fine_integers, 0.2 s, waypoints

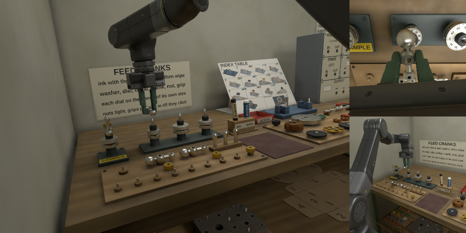R 702 263 998, 0 -1 -100, 11 -99 1, 23. Camera 19 415 1129, 92 -32 -22, -35 -93 -8
70211,26287,99830,31306,1719,-50,2286

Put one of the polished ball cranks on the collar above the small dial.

71174,25402,99809,31416,489,1,1679
